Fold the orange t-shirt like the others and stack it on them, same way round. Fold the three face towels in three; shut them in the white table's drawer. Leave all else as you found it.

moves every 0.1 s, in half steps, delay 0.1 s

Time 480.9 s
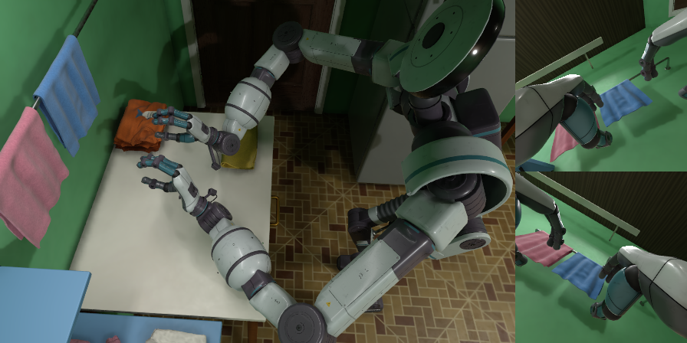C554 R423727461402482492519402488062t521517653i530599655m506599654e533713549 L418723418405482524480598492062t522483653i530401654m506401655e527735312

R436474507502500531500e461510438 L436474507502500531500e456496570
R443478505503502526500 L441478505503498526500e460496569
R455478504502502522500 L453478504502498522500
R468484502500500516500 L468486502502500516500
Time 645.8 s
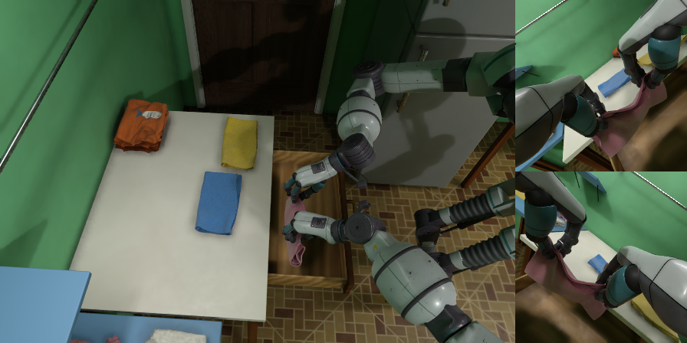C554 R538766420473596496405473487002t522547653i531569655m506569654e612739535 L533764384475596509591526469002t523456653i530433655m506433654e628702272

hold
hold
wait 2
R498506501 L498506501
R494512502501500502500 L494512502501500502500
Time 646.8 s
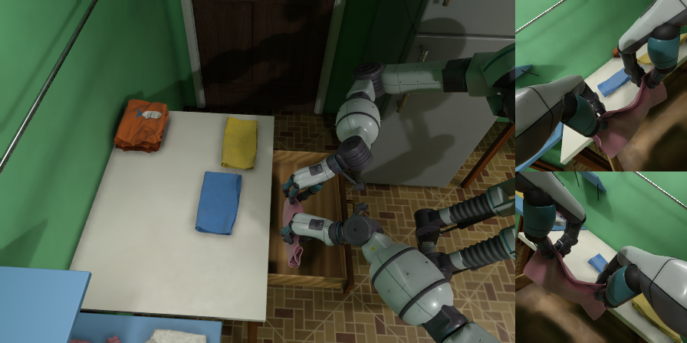C554 R536769420472596495405472487002t522547653i531569655m506569654e613741535 L531767384474596509591528469002t523455653i531433655m506433654e628703272

R488532501501500504500e504508499 L488530501
R490532501 L490532501
R490530501 L492532500501500502500
R492532500 L494532500
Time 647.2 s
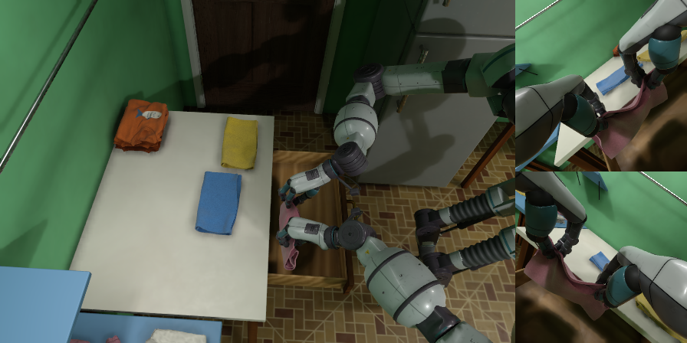C554 R534776420471596496405470486002t522547653i531569655m506569654e614743535 L528773385473596510591529469002t523455653i531433655m506433654e627707274

R494534502 L496534499e497512505
R498534501 L496534501e495510505
R498534501 L499534502e495510505
R498534501 L500534500
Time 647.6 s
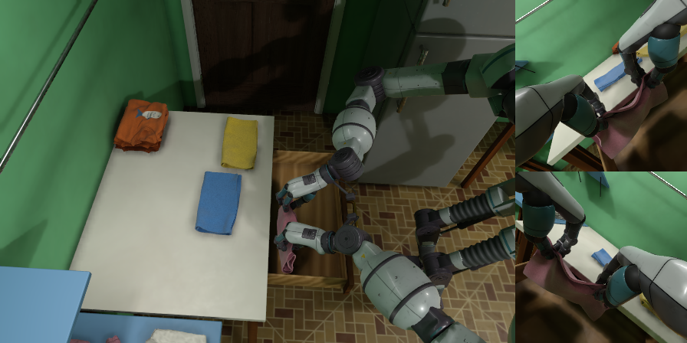C554 R532784420471596496405470486002t522547653i531569655m506569654e616747534 L527781385472595510590530469002t523455653i531433655m506433654e626711275

R498532501 L499534498
R500532500e508510500 L499534498
R502534501e508510500 L502532499
R504532501e510512499 L506532500
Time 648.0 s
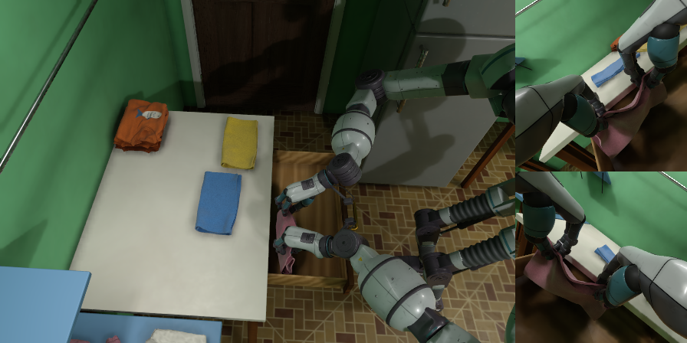C554 R532791420471596496406470486002t522547653i531569655m506569654e618749534 L527788385472595510590530469002t523455653i531433655m506433654e626714276

R514530498e511514501 L515528500
R520524497 L520524499
R526524497 L526522497
R526520497 L526518497
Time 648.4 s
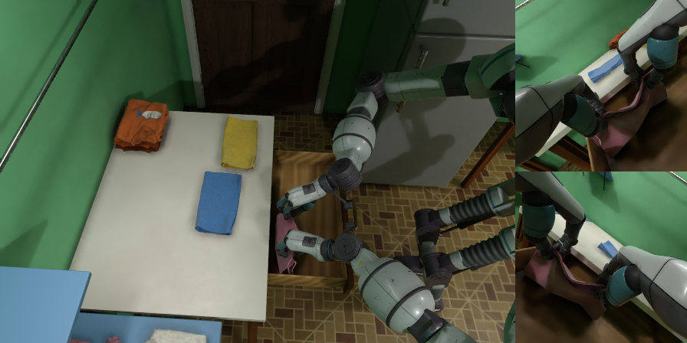C554 R534796420471595496406470486002t522547653i531569655m506569654e620752534 L530794385472595510590530469002t523455653i531433655m506433654e627716276

R529518499499500498500 L528518497499500498500
R529516499 L528518497
R528518497499500496500 L528518497499500496500
R526520497e507506502 L526520497499500496500
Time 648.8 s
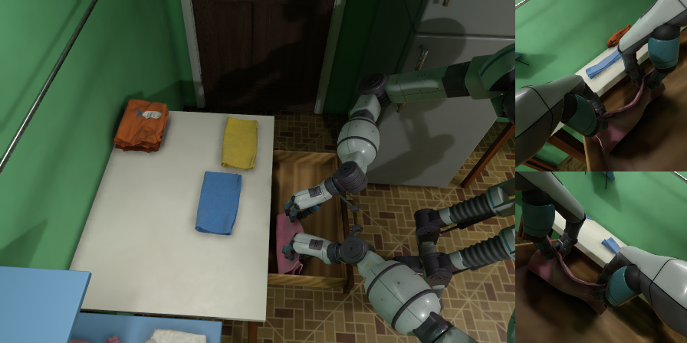C554 R541800419471596495405471486002t522547653i531569655m506569654e623756534 L536798384473596510591529469002t523455653i531433655m506433654e630718275

R524520498501500496500 L524520498499500496500
R524522498 L526522497
R526522497501500496500 L526522497501500496500
R526524497499500496500 L526522497501500496500e504500499
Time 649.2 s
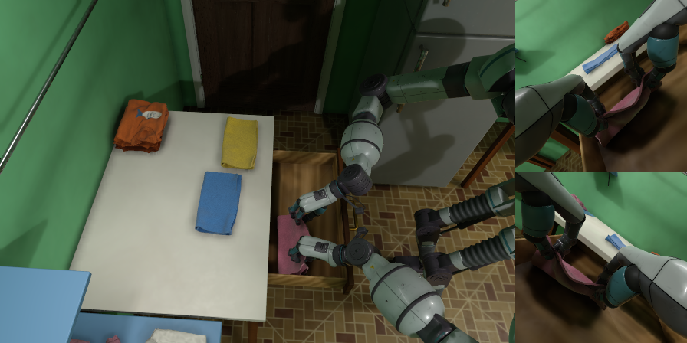C554 R546805419474596495405474486002t522547653i531569655m506569654e625757535 L542803383475596509591527469002t523455653i531433655m506433654e632720274

R524522498498500494500 L524520498498500494500
R522522498500500494500 L522522498498500494500
R522522498500500494500 L522522498500500494500
R522524498498500492500 L522524498500500492500
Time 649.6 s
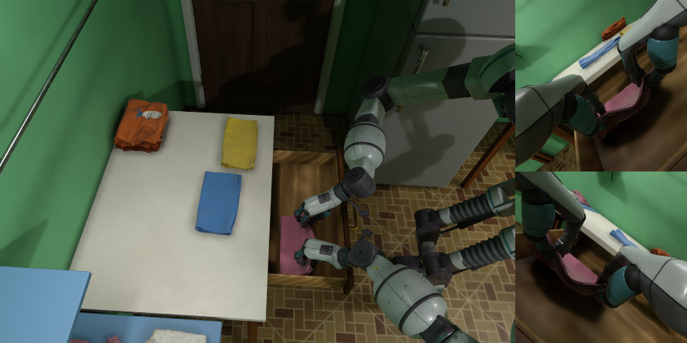C554 R552809418478597495404477486002t522546653i531569655m506569654e627760535 L547807383479597509592523469002t523456653i530433655m506433654e633720273

R520522499498500492500e505504503 L522522498498500492500
R518520499500500494500e502502501 L518522499498500494500
R514518498501500496500e504502499 L515518500501500496500
R510514497499500496500 L510512499501500496500
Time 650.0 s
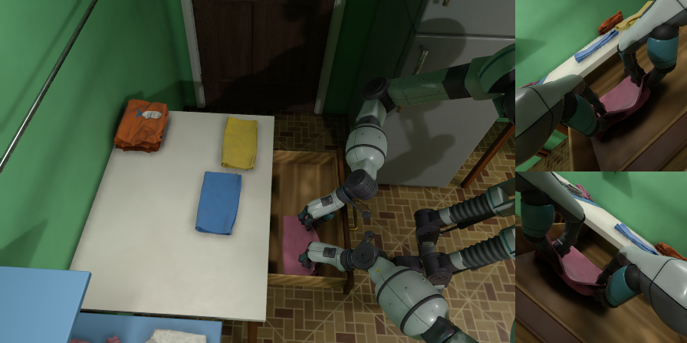C554 R556814418482598495403482487002t522546653i531569655m506569653e629761535 L551812383484598508593518469002t523456653i530433655m506433654e634721273

L506506498
hold
hold
hold
hold
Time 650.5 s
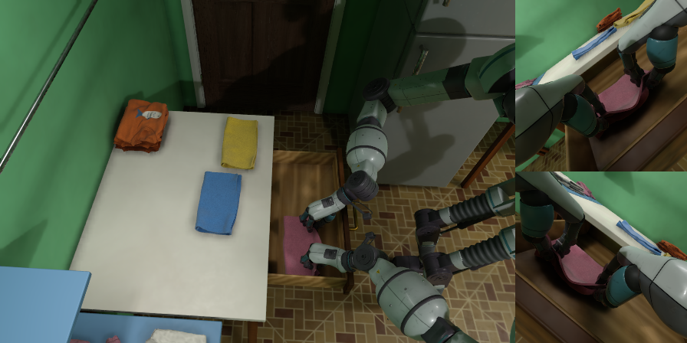C554 R557815418484598494402483487002t522546653i531568655m506569653e629761535 L552813382485598509594517469002t523456653i530433655m506433654e634721273

Li498519492
R502500499502498499500t501516494i499490496m500500499 L500498500t501483494i499509496m500500499
R502498499t500496498i499507499m500511500 L500496500498500501500t500502499i500491500m500487501
R502496499501500502500t499483500i499513499m500514500 L500496500t500516500i501481500m500484500
R502494499t499480501i499517500m500516501 L502496501501502502500t499519500m500485500
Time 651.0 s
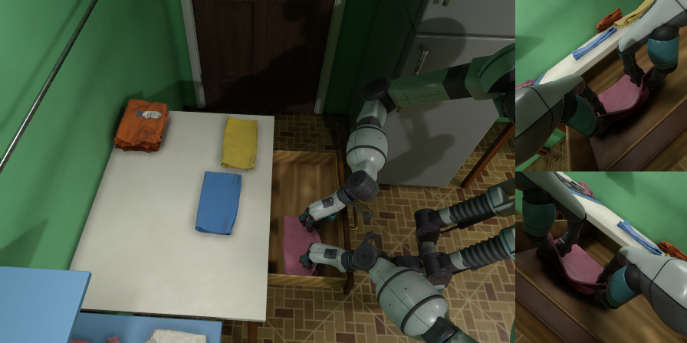C554 R557815418484599495402483486008t522545652i530572654m506575653e629761535 L552813382485599508594517469009t522456653i530428655m506426654e634721273

R502494501501500502500t499483501i500516500m500512501 L502494501501502504500i500485500m500488501
R501494502501500502500t500493500i500509500m500506501 L502492499t500506500i500494500m500493501
R500494500501500502500t500499500i500503500 L502492499t500501500
R502492499501500502500 L502492499501500502500
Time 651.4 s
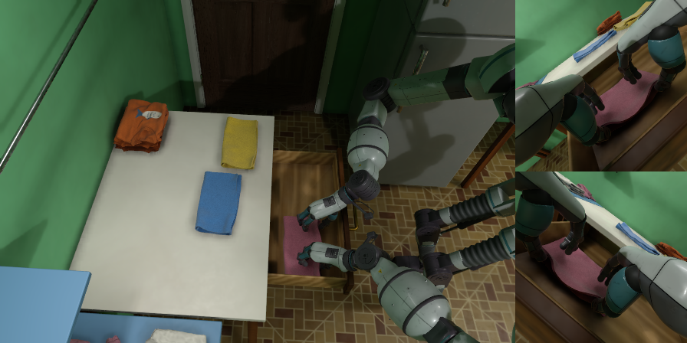C554 R558813418482598495403481486042t521526653i530589654m506589655e629761535 L553811383483598508593519468042t521474653i530411655m506411655e634720273

R502492499501500502500 L502492499t500499500
R502492499 L502492499
R502492499 L500492500
R502492499 L500494500
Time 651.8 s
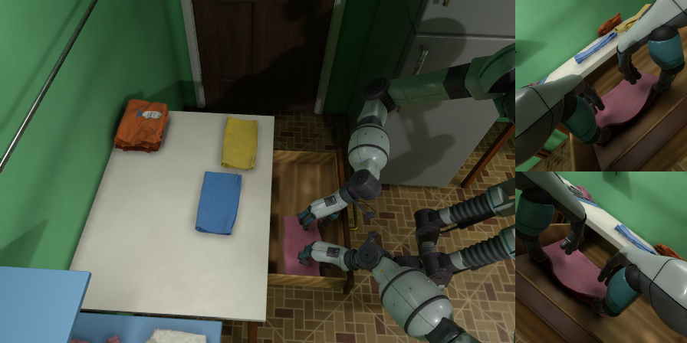C554 R558812418481598495403480486042t521527653i530589654m506589655e629761535 L553809382482598509593520468041t521473653i530411655m506411655e635720272

R500494500 L502494499
R500494500 L502494499
hold
R500498500 L500498500
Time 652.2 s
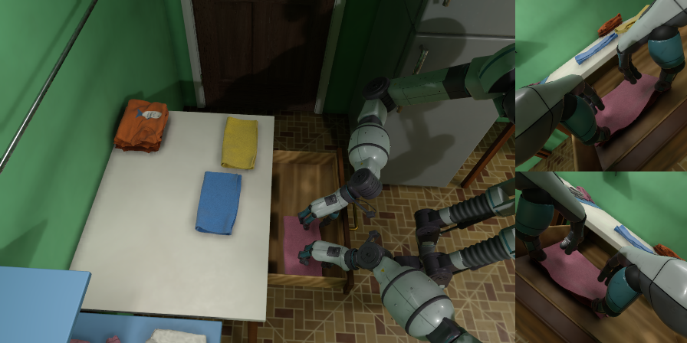C554 R558811418481598495403480486042t521527653i530589654m506589655e629760535 L553808382482598509593520468041t521473653i530411655m506411655e635719272

hold
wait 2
R500490500501500502500 L501490502501498502500
R500478500501500504500 L501478502501498504500
R500462500499500504500e489486505 L500462500
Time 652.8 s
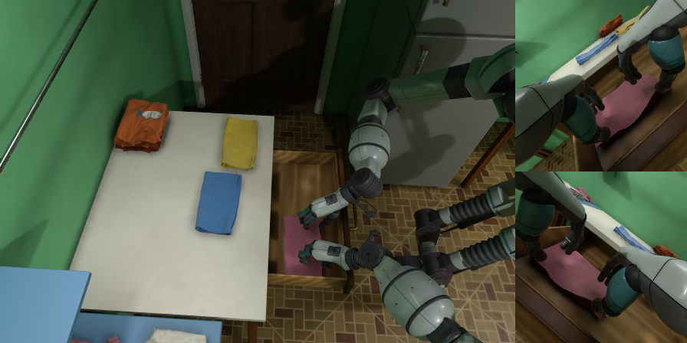C554 R558808418480598495403479486042t521527653i530589654m506589655e629760535 L553806383481598509593521469041t521473653i530411655m506411655e636719271

R501452502499500504500e486482508 L498452501499500504500
R497446505e486480508 L495448505e498476494
R492450510501500502500e490480509 L492450510501500502500e491478498
R484450517e489476513 L484452517501500502500
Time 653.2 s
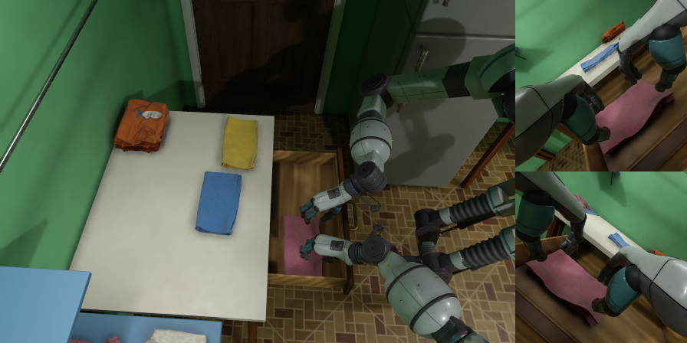C554 R557798419477597495404477486042t521527653i530589654m506589655e626756537 L552796384479597509592523469041t521473653i530411655m506411655e636714270

R483458521501500502500e492476517 L481458522
R485468521 L483468521
R488478516 L488478516
R494488508 L494490508
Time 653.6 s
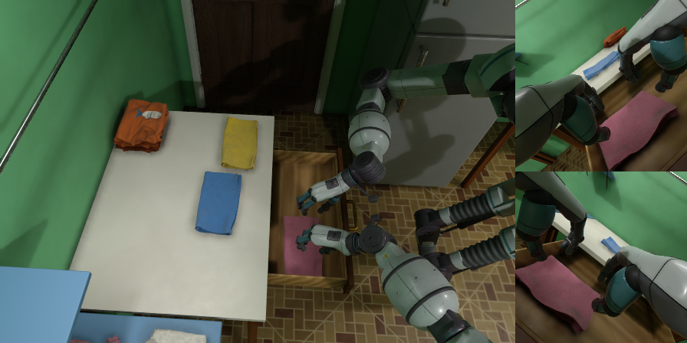C554 R554791423476597495404476486042t521527653i530589654m506589655e625753540 L549789387478597509592524469041t521473653i530411655m506411655e633713271

hold
L500500500
hold
hold
hold
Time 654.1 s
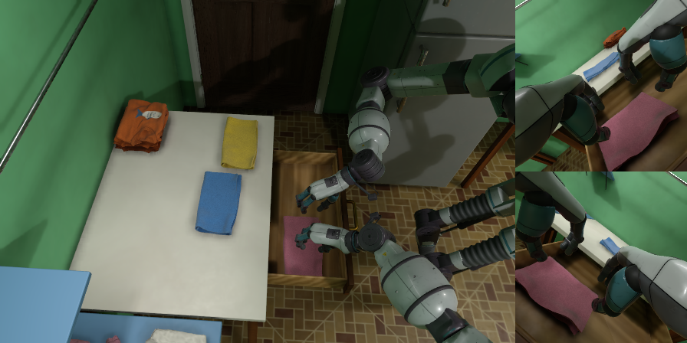C554 R554790423476597495404476486042t521527653i530589654m506589655e625752541 L549788388478597509592524469041t521473653i530411655m506411655e632713272

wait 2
L499500502
hold
L500500500
hold
R495496503 L496494501
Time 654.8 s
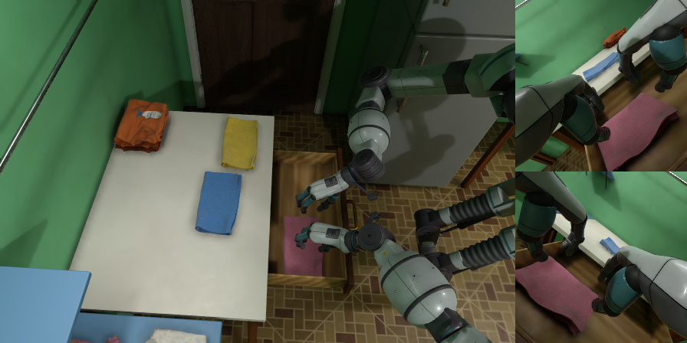C554 R554790423476597495404476486042t521527653i530589654m506589655e625752541 L549788388478597509592524469041t521473653i530411655m506411655e632713272

R486486510 L486486508
R472476520 L474474517
R462468527499500498500 L463466522
R451464534e486464518 L453462527
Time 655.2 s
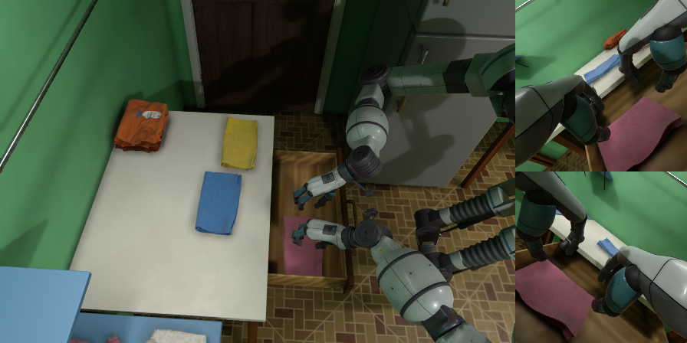C554 R550787426476597495404476486042t521527653i530589654m506589655e624750542 L545784390478597509592524469041t521473653i530411655m506411655e629713274

R445462535e487460520 L445462533e454490529
R441466536e490464517 L439468535e451490534
R438470537e492470515 L438472537e450492538
R436476540e491472513 L436478538e453496540
